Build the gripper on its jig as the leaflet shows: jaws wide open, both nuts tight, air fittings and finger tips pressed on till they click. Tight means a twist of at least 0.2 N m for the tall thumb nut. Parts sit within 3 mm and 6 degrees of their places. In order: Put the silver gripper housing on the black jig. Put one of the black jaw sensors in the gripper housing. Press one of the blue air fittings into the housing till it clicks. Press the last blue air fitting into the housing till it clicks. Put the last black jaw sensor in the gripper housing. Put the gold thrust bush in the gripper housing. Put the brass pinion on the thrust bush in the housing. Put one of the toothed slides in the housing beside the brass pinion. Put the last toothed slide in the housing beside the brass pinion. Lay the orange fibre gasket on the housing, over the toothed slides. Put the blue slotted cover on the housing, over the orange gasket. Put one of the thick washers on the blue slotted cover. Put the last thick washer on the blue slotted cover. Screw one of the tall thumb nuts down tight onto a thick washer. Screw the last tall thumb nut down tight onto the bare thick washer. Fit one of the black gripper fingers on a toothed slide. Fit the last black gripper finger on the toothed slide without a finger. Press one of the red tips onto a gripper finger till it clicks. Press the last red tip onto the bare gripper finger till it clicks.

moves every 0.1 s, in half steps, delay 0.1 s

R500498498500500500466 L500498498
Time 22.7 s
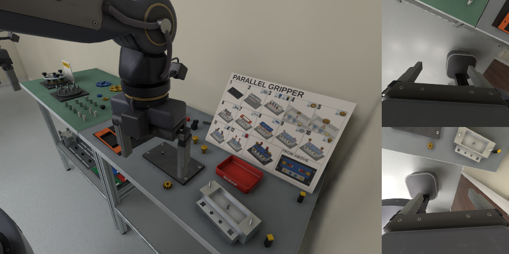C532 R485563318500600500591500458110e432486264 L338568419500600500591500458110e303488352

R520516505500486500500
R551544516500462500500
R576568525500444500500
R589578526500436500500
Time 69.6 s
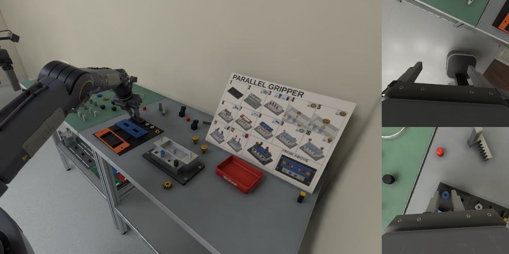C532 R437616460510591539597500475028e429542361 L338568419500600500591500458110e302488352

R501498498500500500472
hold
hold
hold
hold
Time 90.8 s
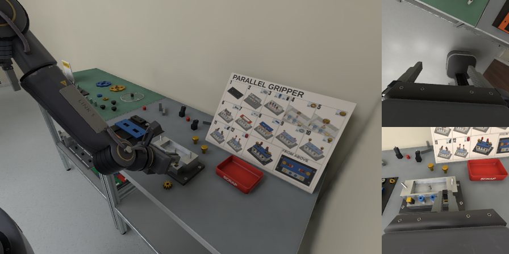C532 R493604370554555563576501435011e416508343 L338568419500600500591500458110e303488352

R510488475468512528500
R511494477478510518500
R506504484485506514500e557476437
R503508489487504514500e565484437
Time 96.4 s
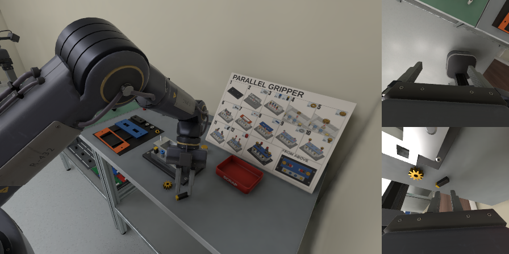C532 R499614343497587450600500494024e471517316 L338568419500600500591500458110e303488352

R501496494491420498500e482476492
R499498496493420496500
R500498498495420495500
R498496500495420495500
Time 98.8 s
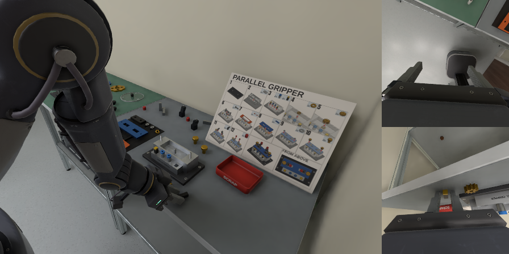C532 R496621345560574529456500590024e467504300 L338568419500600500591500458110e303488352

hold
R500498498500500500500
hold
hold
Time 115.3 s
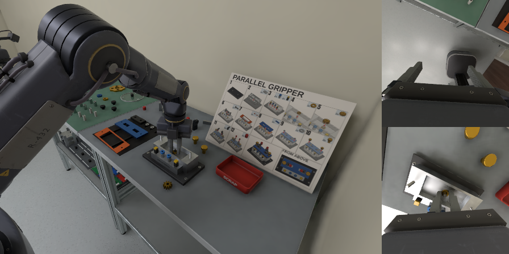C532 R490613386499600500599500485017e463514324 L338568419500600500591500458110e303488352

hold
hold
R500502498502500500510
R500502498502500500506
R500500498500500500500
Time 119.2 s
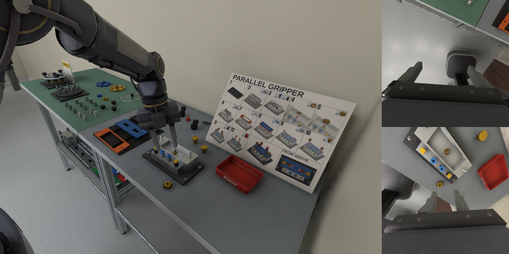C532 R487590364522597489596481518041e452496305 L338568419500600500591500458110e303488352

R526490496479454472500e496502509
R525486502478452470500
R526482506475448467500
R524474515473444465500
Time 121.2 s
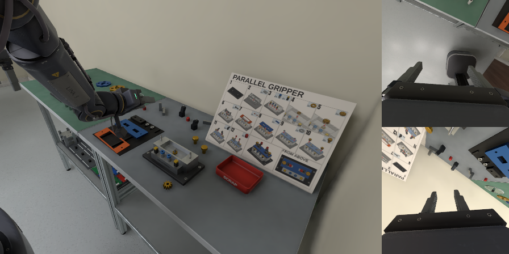C532 R463576409544536583421559516041e445494312 L338568419500600500591500458110e303488352

R484544492448428447500e520502483
R504538485452434448500e520502481
R512534474455434449500e520504481
R518532465458436453500
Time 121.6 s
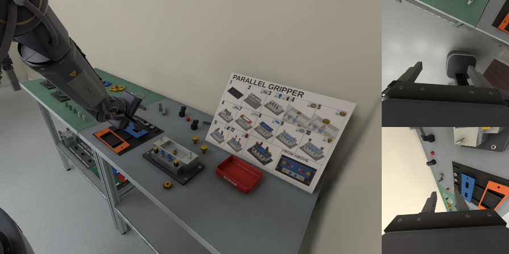C532 R457586408516557581459578454041e449494308 L338568419500600500591500458110e303488352

R524528457460436454500
R529526450463436458500e515502484
R531524443463436460500e513502485
R533520441465438465500e511502487
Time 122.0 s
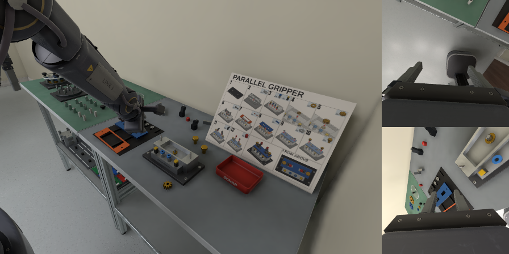C532 R462593399504576565514564425041e452495304 L338568419500600500591500458110e303488352

R536516438466442469500e512502489
R539514433464444472500
R539510431467448475500
R540506428468450479500
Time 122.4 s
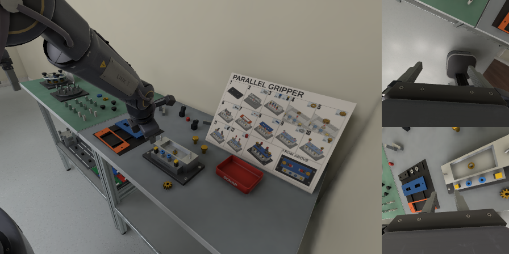C532 R470597387499589545559537428041e454495301 L338568419500600500591500458110e303488352

R537502433471454484500
R533500434472458488500
R530496439473464490500
R527494444476468494500
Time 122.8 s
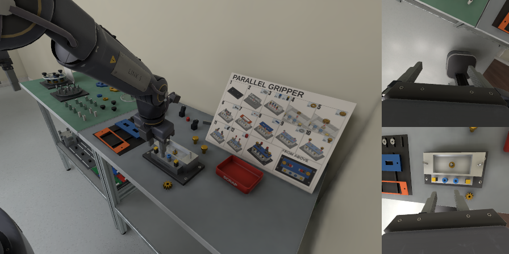C532 R478598372499597524584514448041e456495298 L338568419500600500591500458110e303488352

R527494450478470495500
R524494455483474496500
R517492461485480497500
R514492466487484497500
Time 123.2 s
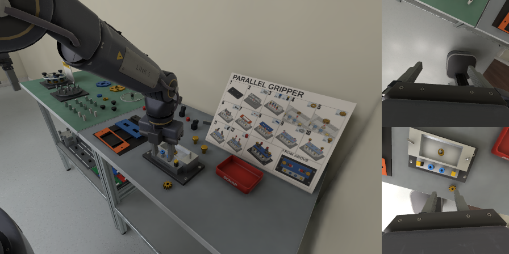C532 R484597362499600508594503467041e456495297 L338568419500600500591500458110e303488352

R510494473489488498500
R508496482494492499500
R504498491496496501500
R501498496498498500500
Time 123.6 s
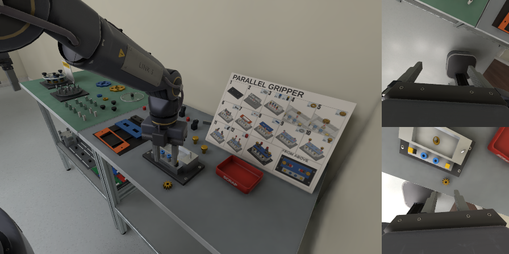C532 R486596356500600501597500476041e456495296 L338568419500600500591500458110e303488352

hold
hold
R498538500
R498578500
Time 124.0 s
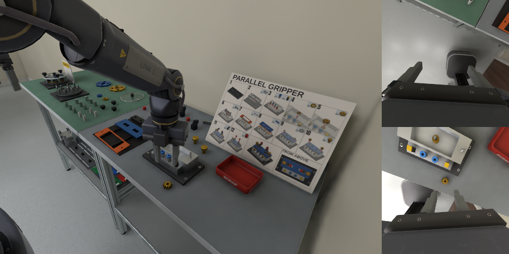C532 R486596356500600500597500477041e457495296 L338568419500600500591500458110e303488352

R498590500
R500578498501500498500
R500542498501500498500
R498514499
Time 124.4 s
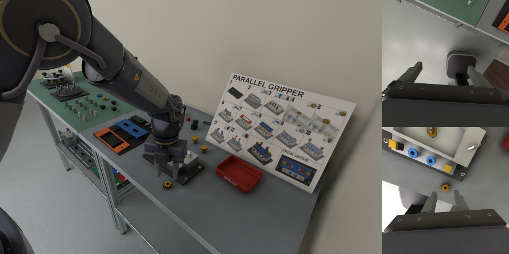C532 R486613356500600500597500477041e462501303 L338568419500600500591500458110e303488352

hold
hold
R498518500
R498536500
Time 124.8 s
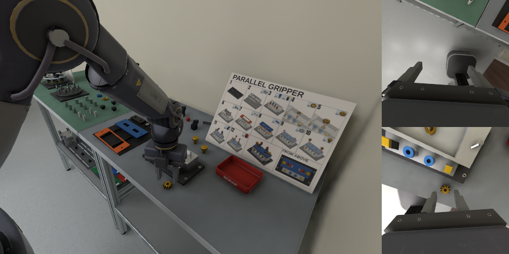C532 R486615356500600500597500477041e462502304 L338568419500600500591500458110e303488352

R500538500
R500524500
R500510498
hold
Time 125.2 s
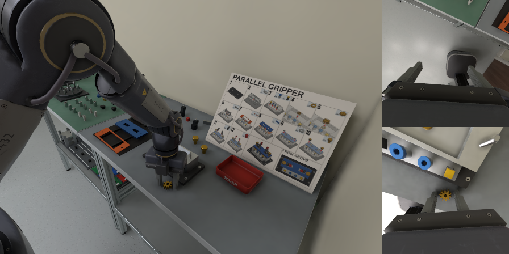C532 R486622357500600500597500477041e464505308 L338568419500600500591500458110e303488352

hold
R498498499500500500460
hold
hold
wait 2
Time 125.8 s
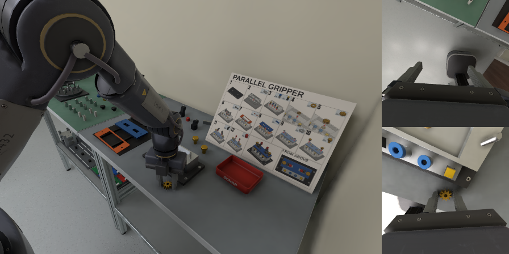C532 R486622356500600500597500477029e465505308 L338568419500600500591500458110e303488352

hold
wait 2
R501456506500498500500
R502414518500496500500
R506404550500494500500
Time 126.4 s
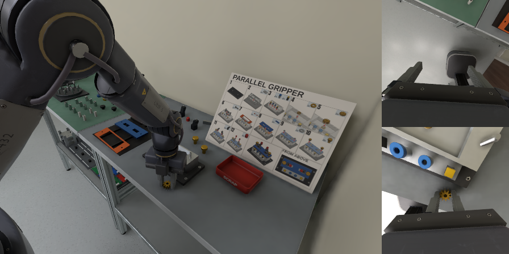C532 R486619357500600500597500477027e464504307 L338568419500600500591500458110e303488352

R510422584500492500500
R513448610500492500500
R513472614500492500500
R510506590500492500500
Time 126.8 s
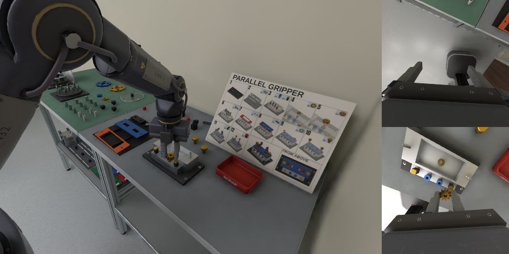C532 R489603373500600500598500482027e461504311 L338568419500600500591500458110e303488352

R506534558
R502530526502498500500
R501510506
hold
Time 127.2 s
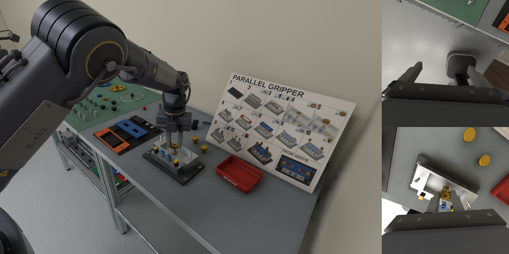C532 R490607387500600499599500486027e463512322 L338568419500600500591500458110e303488352

R500498498
hold
R500504498
R500506498
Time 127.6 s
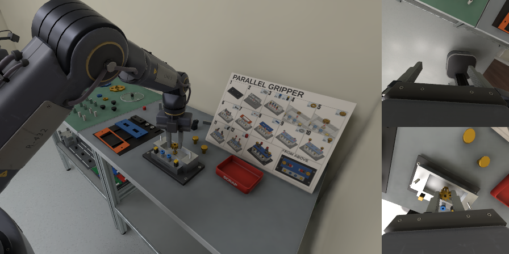C532 R490607387500600500599500486027e463512322 L338568419500600500591500458110e303488352

R500508498
R500508498
R500510498
R500508498
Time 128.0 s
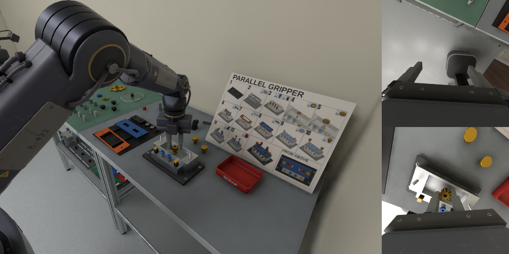C532 R490609387500600500599500486027e464513323 L338568419500600500591500458110e303488352

R500508498
R500508498
R500510498
R500508498
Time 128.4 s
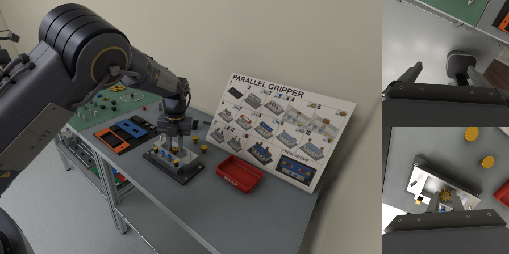C532 R490611387500600500599500486027e464514323 L338568419500600500591500458110e303488352

R500504498
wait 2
R500500498500500500510
R500500498500500500506
hold
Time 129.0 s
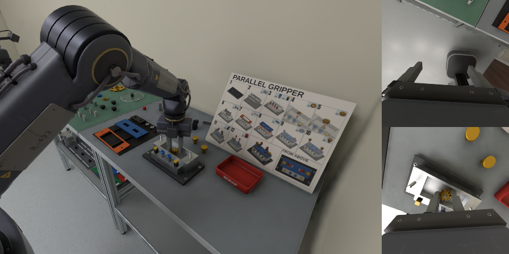C532 R490612387500600500599500486027e464514324 L338568419500600500591500458110e303488352

hold
R498478499
R497440497500504500500
R483412481502508500500
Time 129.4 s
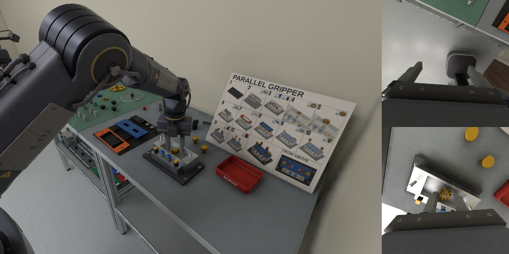C532 R490609387500600500599500486037e464514323 L338568419500600500591500458110e303488352

R459410459500512500500
R440422439500514500527
R431438428500516500500
R426452425500516500500
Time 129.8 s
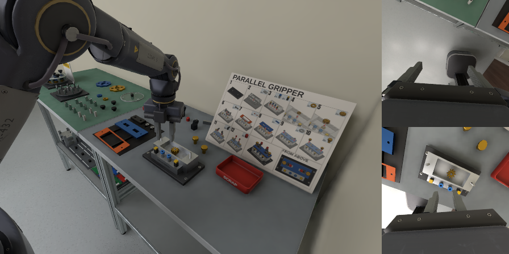C532 R482592378500600501597500477033e458502313 L338568419500600500591500458110e303488352

R423458422499516502500
R423460422499516502500
R423462420498516500500
R429466429498514500500
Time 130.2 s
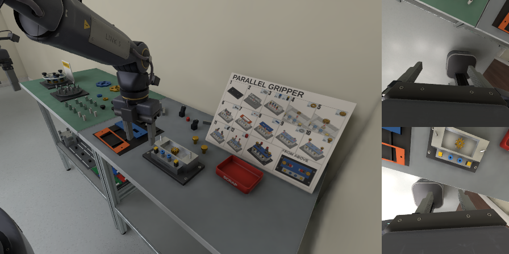C532 R466583362500600501594500466060e449491295 L338568419500600500591500458110e303488352

R437470437500512500500
R456478455500510502500
R478490477
R495498495498500500500
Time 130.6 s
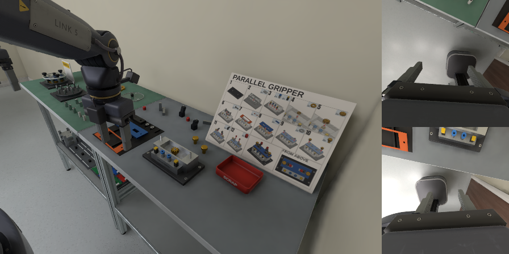C532 R455578351500600501591500458060e442487280 L338568419500600500591500458110e303488352

hold
R500498498
B503501500
B511505502
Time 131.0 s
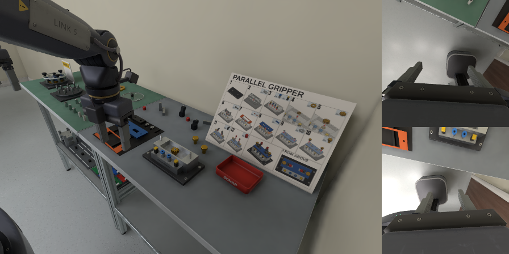C532 R455578351500600500591500458060e442487280 L338568419500600500591500458110e303488352

B523510504
B535515506
B545520508
B552523510
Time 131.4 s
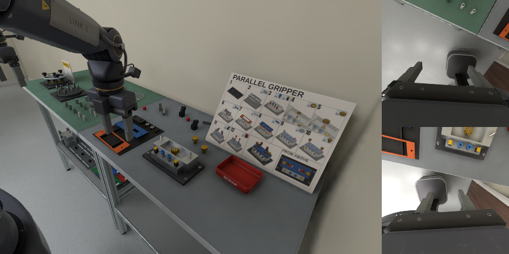C532 R454578364500600500591500460060e442487291 L337568430500600500591500459110e302488361

B557525510
B559526510
B557525510
B553523510
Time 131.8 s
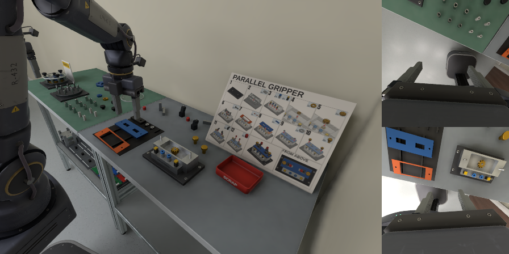C532 R452578393500600500593500462060e443487319 L333568457500600500592500462110e301488385

B547520508
B538516507
B526511505
B514506503
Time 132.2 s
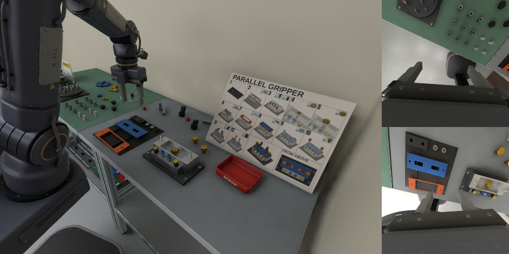C532 R450578415500600500593500464060e442487342 L329568476500600500593500464110e299488405

hold
hold
hold
hold
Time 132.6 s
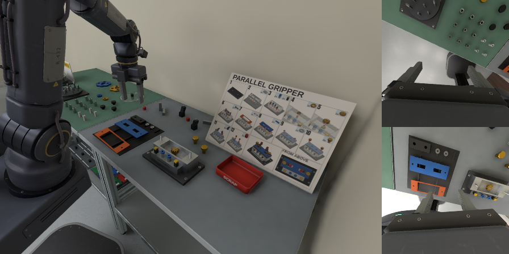C532 R450577417500600500594500465060e442487346 L329568477500600500593500464110e298488408

hold
hold
hold
R508516539500492500466
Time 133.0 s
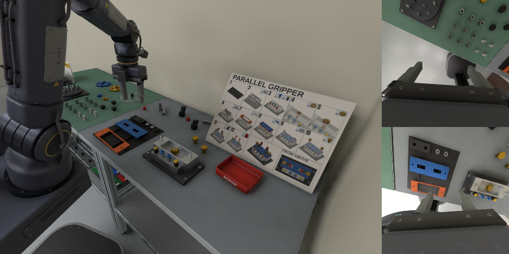C532 R450578418500600500594500465060e442487346 L329568478500600500593500464110e298488409

R518534582500484500500
R524546607500480500500
R526548613500480500500
R524548616502478500500
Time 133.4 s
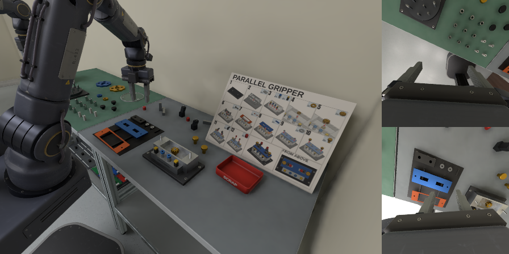C532 R454585435500600499597500475041e446490362 L329568478500600500593500464110e298488409

R524548616502478500500
R524548614502478500500
R525550618502478500500
R524548616504478499500
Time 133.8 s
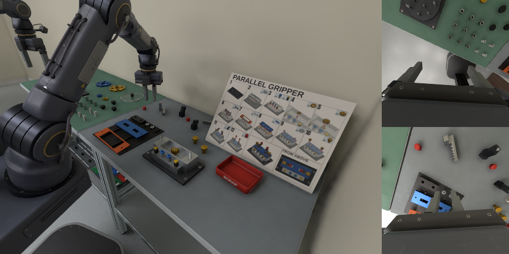C532 R459596459500600499600500491026e451502386 L329568478500600500593500464110e298488408

R525546611502480500500
R522542600502482500500
R518534582502484500500
R511518547
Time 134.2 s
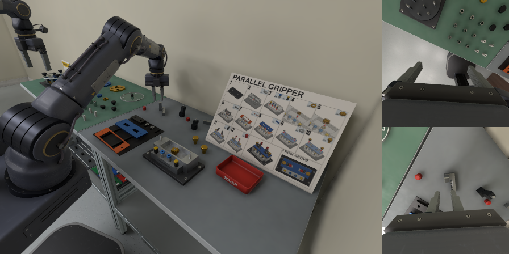C532 R464605482499600499600501505026e451522406 L329568478500600500593500464110e298488408

hold
hold
hold
R499526502502498500500
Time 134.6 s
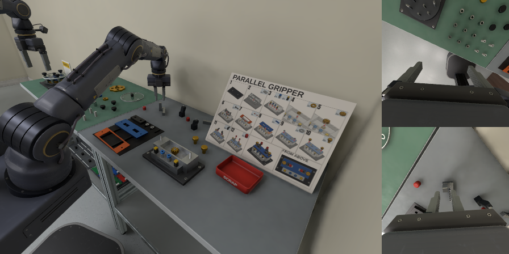C532 R465607486500600500600500508026e450528411 L329568477500600500593500464110e298488408

R499550504
R498550500
R500532498
R500516498
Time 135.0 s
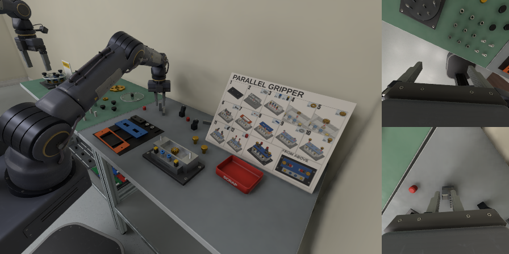C532 R465616487500600500600500509026e451532413 L329568478500600500593500464110e298488408

hold
hold
R500498498500500500474
hold
hold
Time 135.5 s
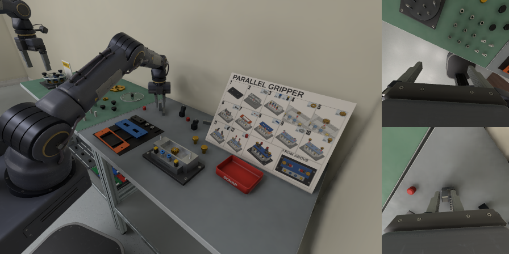C532 R465617487500600500600500509026e451533413 L329568477500600500593500464110e298488408

hold
hold
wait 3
R502460481500492500500
R505424462500484500500
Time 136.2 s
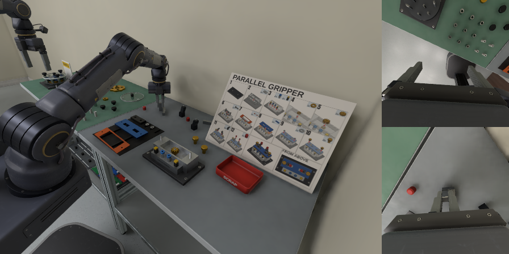C532 R465617487500600500600500509013e451533413 L329568478500600500593500464110e298488408

R512416431502478500500
R517438403500476500500
R523454385498474500500
R525470383498474500500
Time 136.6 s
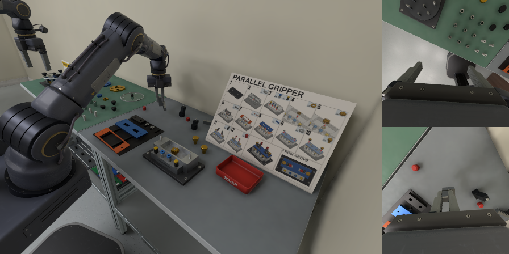C532 R467603474500600501597500523013e454517400 L329568477500600500593500464110e298488408

R523478383498476500500
R522480379500474500500
R521480377500474500500
R522482379498476500500
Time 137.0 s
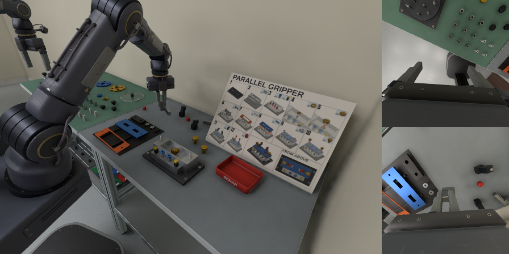C532 R472598449500600501591500541013e458504380 L329568478500600500593500464110e298488408

R522482379498476499500
R522482379500474498500
R522480381500474500500
R522484381498474500500
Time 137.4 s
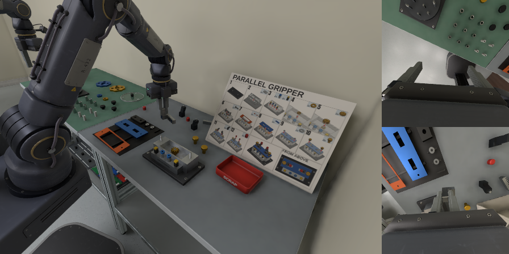C532 R477595424500600501582499557013e456495360 L329568477500600500593500464110e298488409

R522496381498474500500
R519514392498476500500
R514536422500480500500
R508550457500486500500
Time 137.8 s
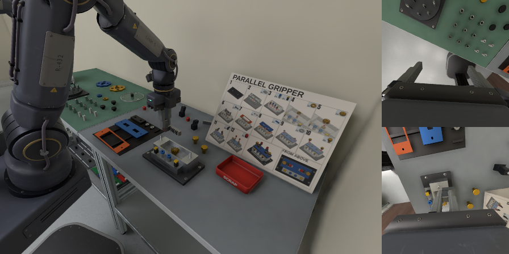C532 R481595400500600501570500571013e449490345 L329568477500600500593500464110e298488409

R502534481
R501512494500498498500
R500498498500498498500
R498496499
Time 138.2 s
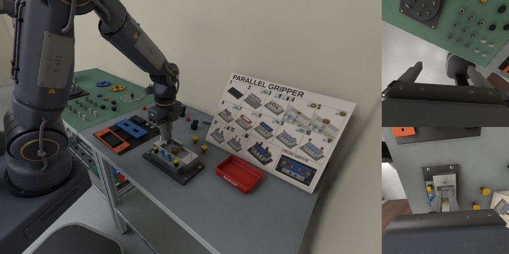C532 R482602394500600500565500576013e451491345 L329568478500600500593500464110e298488409

hold
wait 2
R500500500
R500502500
R498506500500502500500
